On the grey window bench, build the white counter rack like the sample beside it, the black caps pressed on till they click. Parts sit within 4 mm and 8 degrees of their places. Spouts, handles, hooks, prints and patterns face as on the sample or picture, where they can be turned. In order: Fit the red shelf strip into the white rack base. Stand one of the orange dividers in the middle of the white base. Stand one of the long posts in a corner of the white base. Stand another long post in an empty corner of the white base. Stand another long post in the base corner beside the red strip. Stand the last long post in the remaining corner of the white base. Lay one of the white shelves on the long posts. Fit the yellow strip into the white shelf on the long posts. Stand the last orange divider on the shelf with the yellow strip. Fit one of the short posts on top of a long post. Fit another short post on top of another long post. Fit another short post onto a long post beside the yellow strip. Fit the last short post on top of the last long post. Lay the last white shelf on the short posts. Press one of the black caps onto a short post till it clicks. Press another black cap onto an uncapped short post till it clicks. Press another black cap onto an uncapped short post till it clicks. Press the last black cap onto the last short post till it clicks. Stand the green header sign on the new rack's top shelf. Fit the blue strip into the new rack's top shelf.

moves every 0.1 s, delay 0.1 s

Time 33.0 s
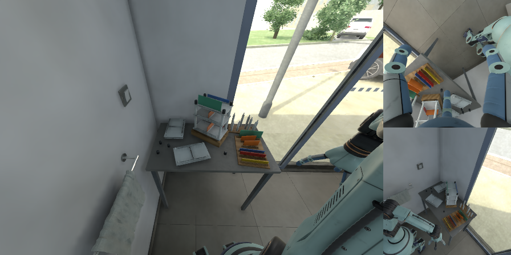C540 R632616312500600499405499468142t500418647i571541647m429541647e569514270

hold
B504500498
B513499492
B525497484
B538495477
B548493471
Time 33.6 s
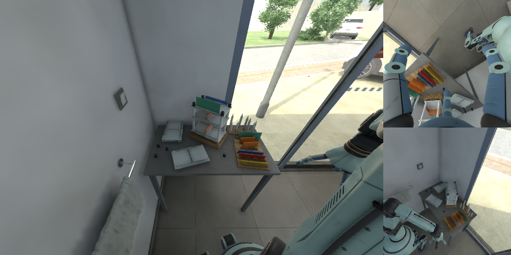C540 R632616312500600500405500468142t500418647i571541647m429541647e568514271

B555492467
B560492464
B563491462
B561491463
B557492465
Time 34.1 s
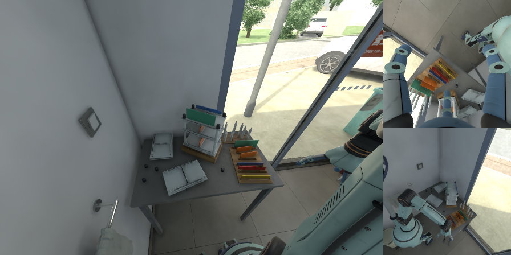C540 R633616312500600499405500468142t500418647i571541647m429541647e569514269

B550493469
B543494474
B531496481
B519498488
hold
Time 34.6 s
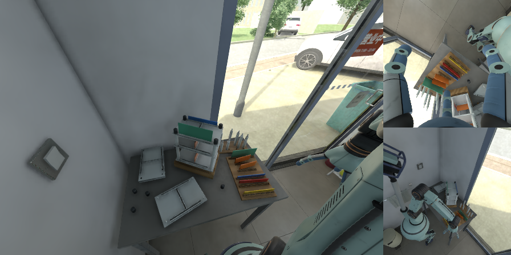C540 R633616311500600499405499469142t500418647i571541647m429541647e569514269

hold
hold
hold
hold
hold
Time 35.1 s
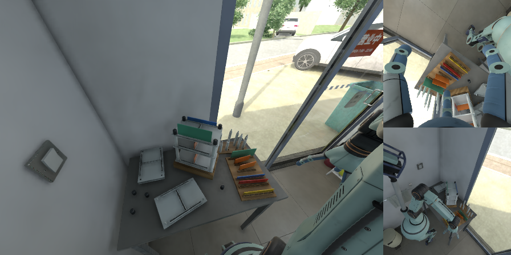C540 R633616312500600499405500468142t500418647i571541647m429541647e569514270

hold
Rt500501500i499500500m501500500
R498503502t500512500i490494500m510494500
R496508504500501500500
R493515506500505500500t500511499i491495499m509495499
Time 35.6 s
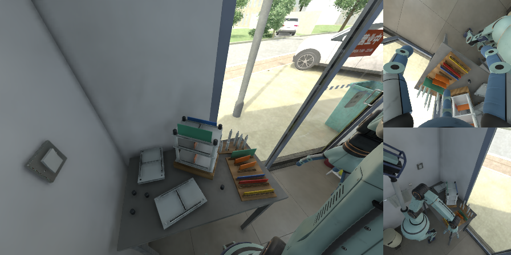C540 R632618313500600499405500469129t500428647i563536647m437536647e569514270

R491522508500510501500t500507499i491495499m509495499
R489526511500517501500t500506500i490495500m510495500
R488528512500524501500t500505500i490494500m510494500
R488527512500529502500t500506500i489494500m511494500
R488526511500531502500t500507500i490494500m510494500
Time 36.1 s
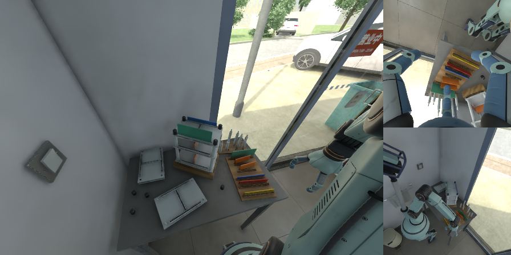C540 R626632318497600499400498505102t500437647i549529647m451529647e573517276

R488524511501531502500t500508500i490494500m510494500
R487524512501532502500t500508500i490494500m510494500
R487523512501532501500t500508500i490494500m510494500
R486522513501532501500t500509500i490494500m510494500
R486521513502532501500t500509500i490494500m510494500
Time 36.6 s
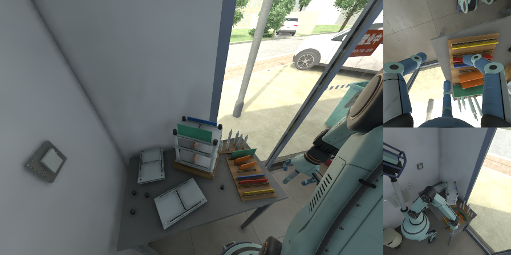C540 R619645325496600502421495561071t500450647i535520647m465520647e576521283

R485520514502531501500t500512500i490494500m510494500
R484520514502531501500t500512500i489494500m511494500
R484520515502532501500t500512500i489494500m511494500
R483521516502530501500t500512500i489494500m511494500
R483523515502527501500t500512500i493496500m507496500
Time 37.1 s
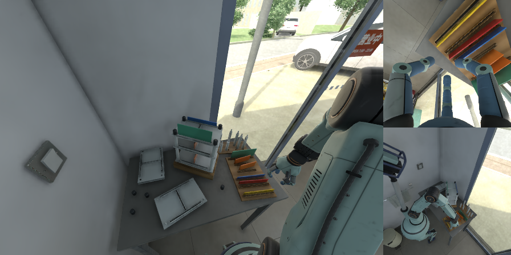C540 R610656334497600508468492594037t500467647i520512647m480512647e576525291

R486523514502521501500t500512500i495497500m505497500
R488523511501514500500t500512500i497498500m503498500
R493519507501507500500t500504499i492495497m508495497
R497512503501503500500t500517491i475485484m525485484
R499506500t500506497i492495496m508495496
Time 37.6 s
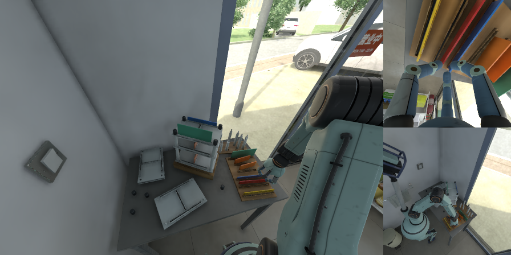C540 R605667339499599510492490599007t500483645i508504644m492504644e577531298

Rt500518491i482490487m518490487
R500500500t500494503i505505503m495505503
Rt500494503
Rt500492505i511508505m489508505
R498501500t500496503
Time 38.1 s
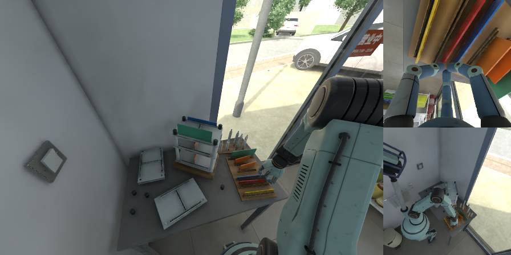C540 R605667339499599510492490599011t500483645i510505644m490505644e577531299

R496503500501500500500
R493505499503499501500i502502501m498502501
R491506499504500501500
R493505499504500500500
R495503499
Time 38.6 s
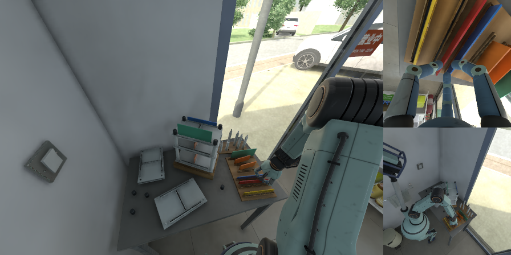C540 R601670339498599515491484598021t500481647i516509647m484509647e576531299

R498501499
hold
hold
hold
R499502500
R498505500501501501500
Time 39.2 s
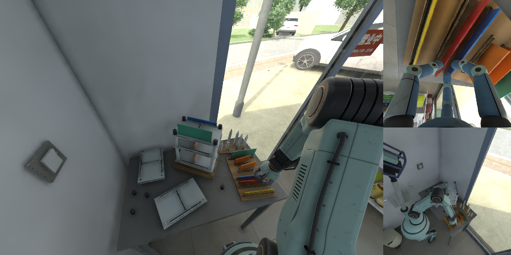C540 R601670339498599516491484598021t500481647i516509647m484509647e576531299

R499508500
R500510500
R500509500
R500507500
hold
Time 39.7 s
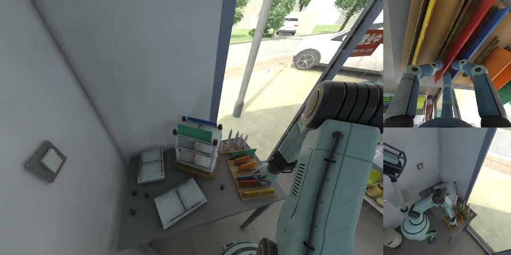C540 R600675339497598517492483598021t500481647i516509647m484509647e578534302

hold
hold
Rt500506500i495497500m505497500
hold
Rt500506500i495497500m505497500
Rt500506500i495497500m505497500
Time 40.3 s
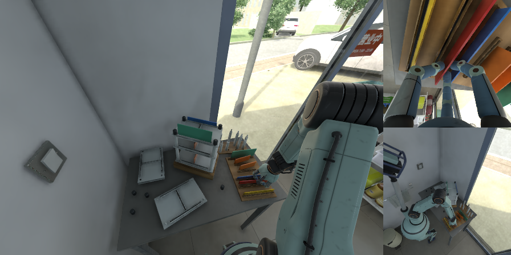C540 R600675339497598517492483598011t500487647i512507647m488507647e578534302

Rt500506500i495497500m505497500
Rt500501499i495497499m506497499
Ri494496499m506496499
Rt500512494i488492492m512492492
Rt500530482i471482474m529482474
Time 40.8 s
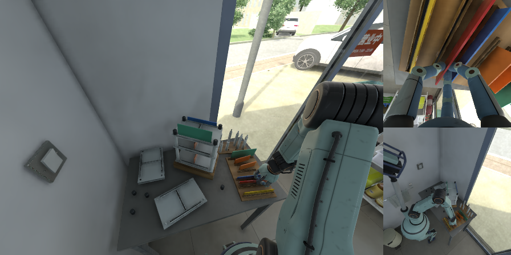C540 R600675339497598517492483598003t500488647i507505647m493505647e578534302

Rt500542466i460476450m540476450
R499497500t500543461i458474442m541474442
R499491500t500541462i458474442m541474442
R496486499500499500500
R490485496500498500500t500540463
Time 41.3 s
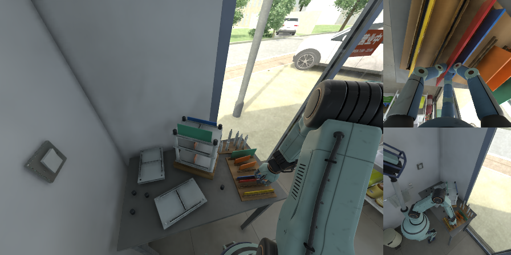C540 R599672338497598517492483598000t500492646i505505646m496505645e576532300

R479485492500494500500
R466487486500488500500
R459490483499479500500
R457492483498471500500
R459494484498465500500
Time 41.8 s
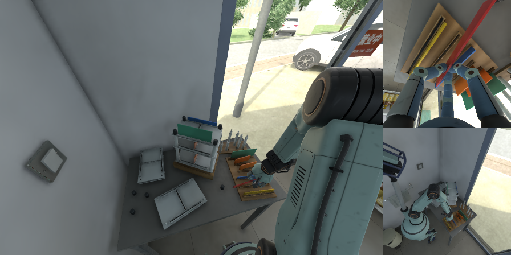C540 R581665331493599515462484591000t500492646i505505646m496505645e566524293

R464496486499463500500
R467497487499463500500
R469497488499463500500
R469498488499462499500
R469498488499462499500
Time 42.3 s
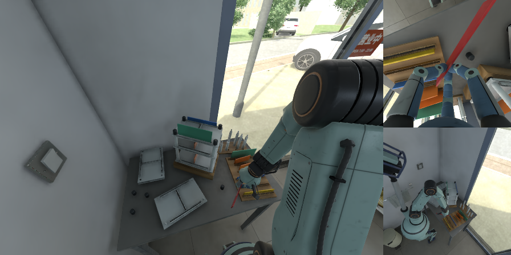C540 R563663324487599506411486544000t500492646i505505646m496505645e557521290

R468498488499462499500
R469498489499463499500
R469499489499463499500
R468499488500462499500
R468499488500463500500
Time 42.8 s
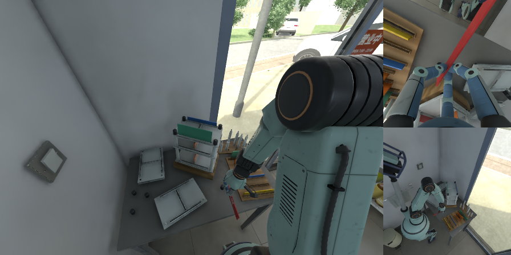C540 R546663317490599496404489475000t500492646i505505646m496505645e548520288

R468499488500463500500
R468499488501462499500
R468499488501462499500
R468499487501463500500
R468500487501463500500
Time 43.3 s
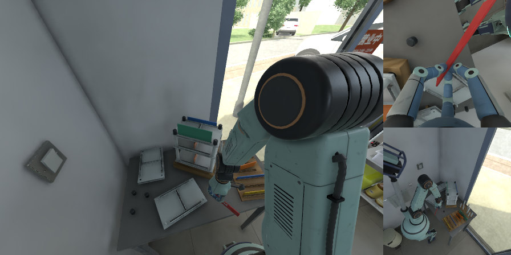C540 R529662310496600493444492418000t500492646i505505646m496505645e539519285

R468500488501462500500
R468500488501463500500
R467501487501463500500
R465501486501463501500
R460503484500465501500
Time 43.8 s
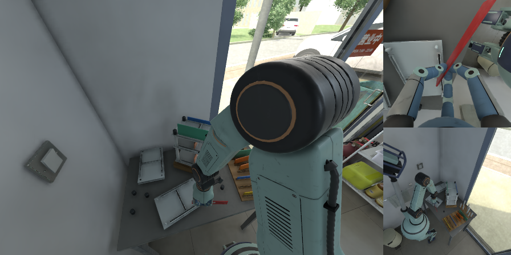C540 R511663303502600494512494401000t500492646i505505646m496505645e529520282

R456505482500468501500
R457507483501475501500
R461510485501484501500
R473512489500493501500
R486512494499498501500
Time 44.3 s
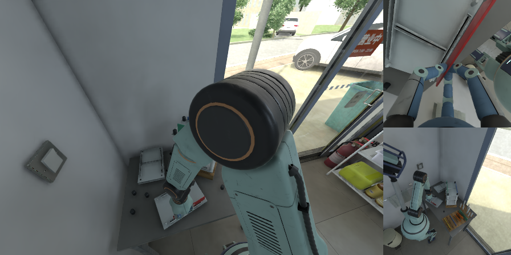C540 R490667295504600497550495413000t500492646i505505646m496505645e515524281

R495509498
hold
R500501500
hold
hold
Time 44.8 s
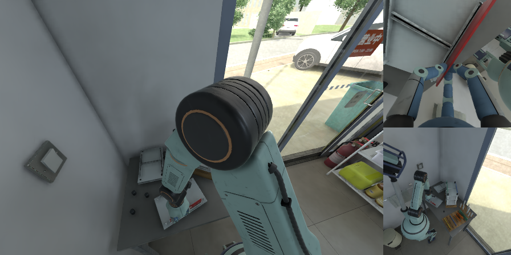C540 R489670294503600496550495414000t500492646i505505646m496505645e513526282

R500500500501500500500
R499501500503501501500
R498503499503502501500
R497504499502502501500
R498505500
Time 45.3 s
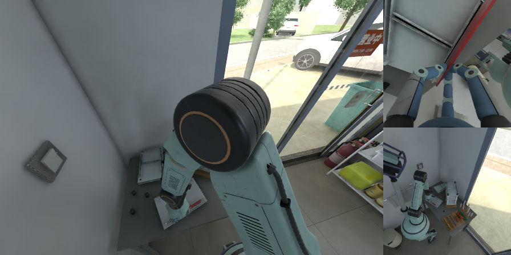C540 R488671294502600500548499412000t500492646i505505646m496505645e512526282

R500505500
R500504500
R500504500
R500505500
R500500500
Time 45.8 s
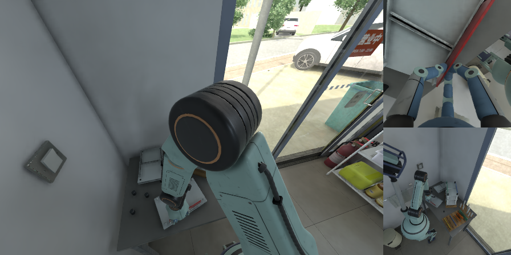C540 R488673294502600500548499412000t500493646i505505646m496505645e510528283

hold
hold
hold
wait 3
R499498500
R499496500
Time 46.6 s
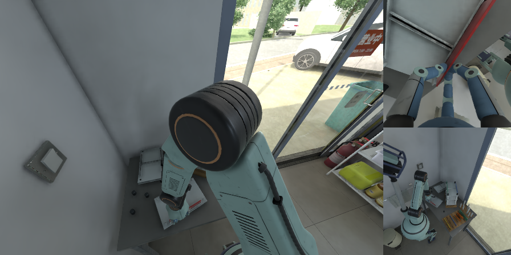C540 R488672294502600500548499412000t500493646i505505646m496506645e511527283

R499495500
hold
R500500501500500499500
R500503501
R500505500
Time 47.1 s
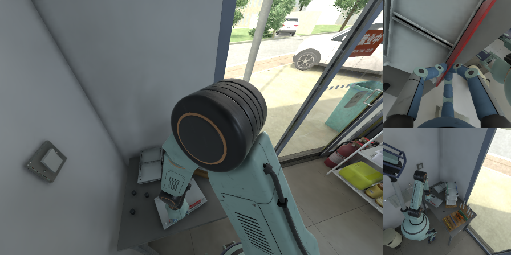C540 R488671295503600500548499412000t500493646i505505646m496506645e511527282

R500505500
R500504500
R499505500
R500504500
R500502500
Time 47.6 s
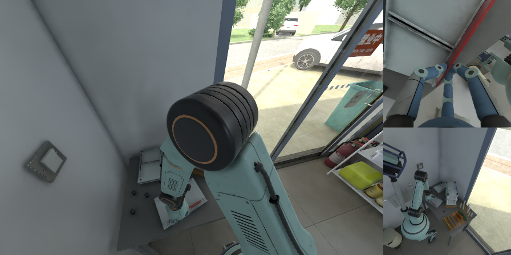C540 R488674295503600500548499412000t500493646i505505646m496506645e509529284

R500500500
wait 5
Rt500534473i463476456m537476457
Rt500515492i482489487m517489487
Rt500499500i501500500m499500500
R500500500t500497500i502501500m498501500
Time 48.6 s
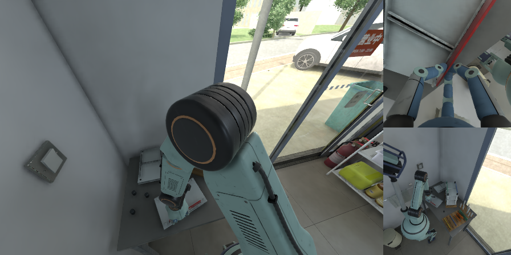C540 R488674295503600500548499412001t500491646i506506646m495507646e509529283

Rt500496500i504502500m497502500
Rt500492500i507503500m493503500
Rt500491500i507502500m492502500
Rt500494500i506501500
Rt500499500
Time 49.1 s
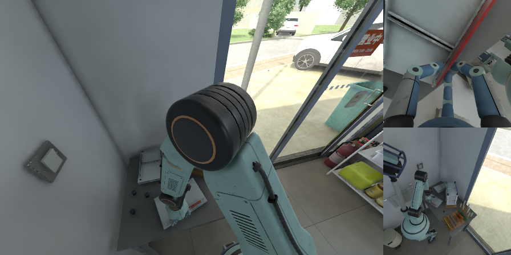C540 R488674295503600500548499412018t500481646i513509646m487509646e509529283

Rt500501500
R500499500
R500494500
R500487500m499499500
R503478502500501500500
R507473505500502500500
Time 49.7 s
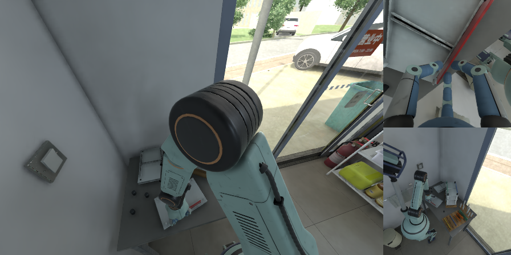C540 R488670295503600500548499412019t500482646i515509646m485509646e514525280

R517475512500507500500
R528479519500513500500
R536485524500521500500
R540491526500529500500
R539495526500535500500
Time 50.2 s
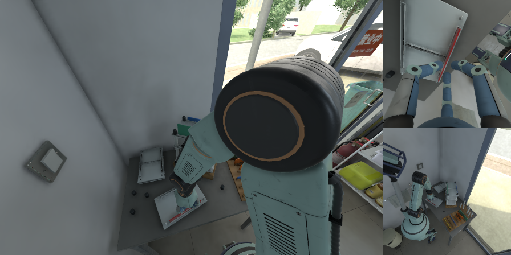C540 R501658304502600499524499403020t500482646i515509646m484509646e529518278

R536498524500537499500
R533499523500538499500
R532500522500539499500
R533501522500539499500
R532501522500538499500
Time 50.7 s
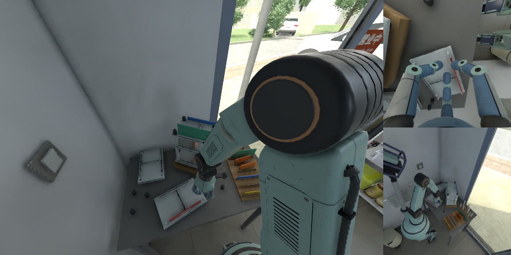C540 R520657316500600498455498411020t500482646i515509646m484509646e537518282

R532501521501538499500
R532502521501538499500
R532502521500538499500
R532502521500538499500
R532502521501538499500
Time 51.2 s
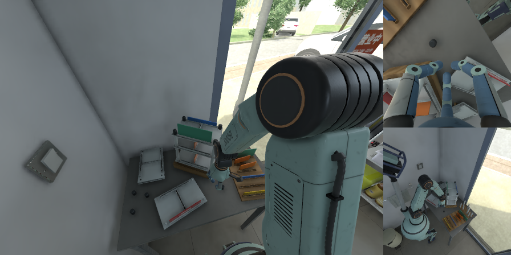C540 R538658328499600498407499464020t500482646i515509646m484509646e544520288

R532502521501538499500
R532502521500538499500
R532502522500538499500
R532502522500538499500
R532502521500538499500
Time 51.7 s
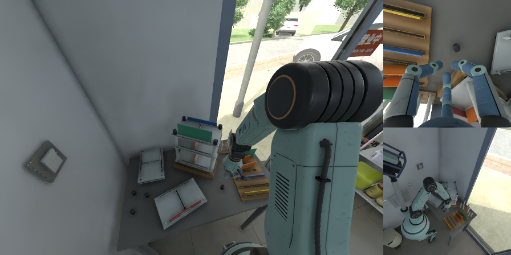C540 R555659339499600498406500535020t500482646i515509646m484509646e551524295

R533502521501538499500
R534503523501538499500
R537504525500535499500
R541504527500531499500
R542505528500524500500
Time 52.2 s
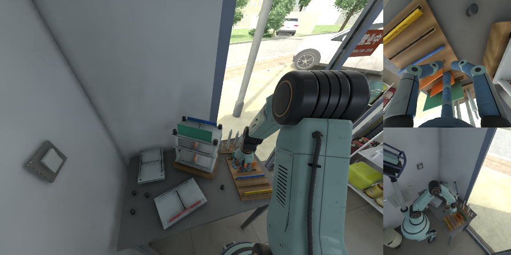C540 R575661352500600498451501587020t500482646i515509646m484509646e561531303

R537507525501516500500
R527507518501509499500
R517507511
R508504505
hold
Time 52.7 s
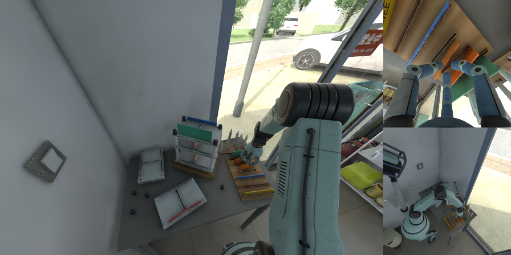C540 R590664362500600499471501596020t500482646i515509646m484509646e568538309

hold
R499500500500500500500
hold
R500503499500501500500
R500506499
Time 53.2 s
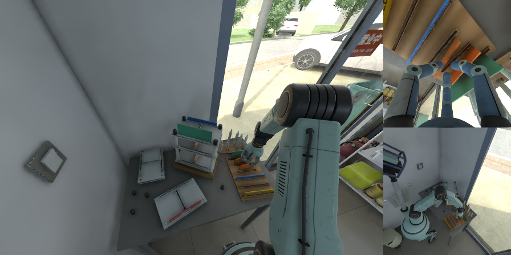C540 R590665362500600499471501596020t500482646i515509646m484509646e568538309

R500511499500501500500
R500515499
R500514499
R500511500
hold
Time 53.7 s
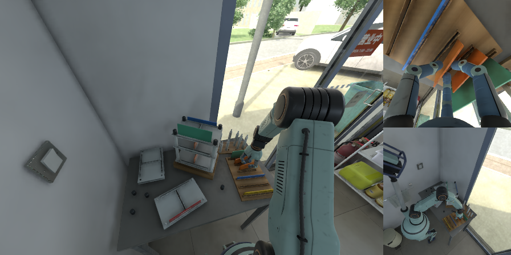C540 R590671362500600499472501596020t500482646i515509646m484509646e569541312

R500502500
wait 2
Rt500504500i497498500m504498500
Rt500505500
Ri496498500
Rt500505500i496498500m504498500
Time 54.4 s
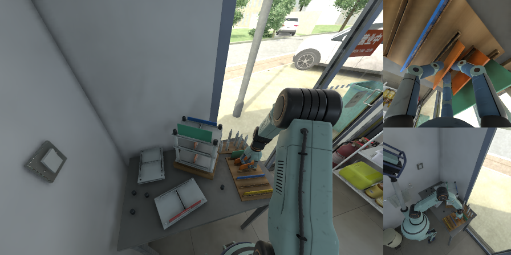C540 R590672362500600499472501596013t500486646i513508646m487507646e569542313

Rt500505500i496498500m504498500
Rt500505500i496497500m504498500
Rt500499500i496497500m499500500
Ri495497500m499500500
Ri495496499
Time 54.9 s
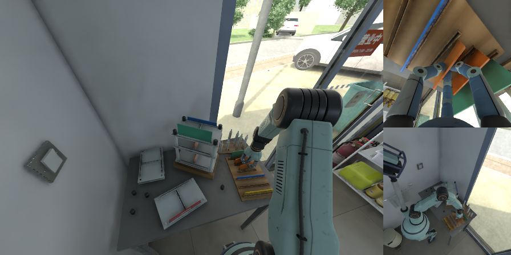C540 R590671362500600499472501596007t500488647i509506647m490506647e569542313

Rt500508496i492494494m509495495
Rt500526484i473483475m529483477
Rt500539469i461477452m541476454
R500499500t500541463i459475443m541475445
R500494500t500540464m540476446
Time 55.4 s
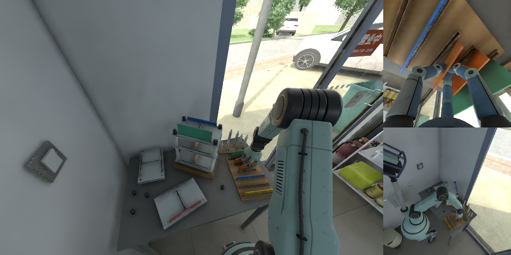C540 R590672362500600499472501596000t500491645i504504645m494505644e569542313

R499489500t500538465m540475447
R493487496500501500500
R485487490t500538466
R474488483500504500500
R464489476500507500500
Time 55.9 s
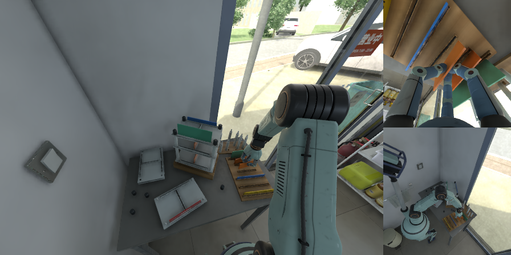C540 R586666359500600499473501596000t500492645i504505645m494505644e565535307

R457490472500512500500
R455490471500516500500
R455490472500520500500
R455490472500523500500
R455489472500524501500
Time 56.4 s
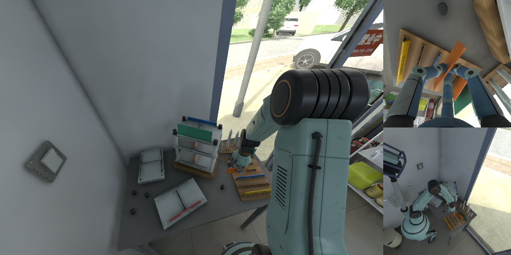C540 R562660344501600500502500600000t500492645i504505645m494505644e552525296

R454488473500524501500
R454488474500524501500
R454488475500524501500
R453486476500524501500
R453486477499524500500
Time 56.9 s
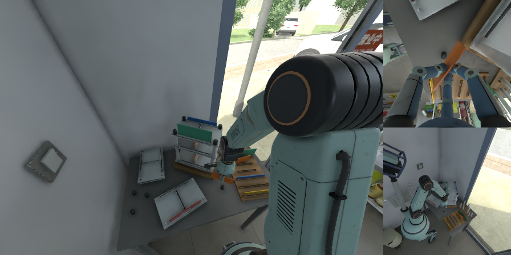C540 R537654329501600501546498589000t500492645i504505645m494505644e542517282

R452486478499524500500
R451486480500523501500
R451486481500522501500
R450488483500520501500
R450494487500515501500
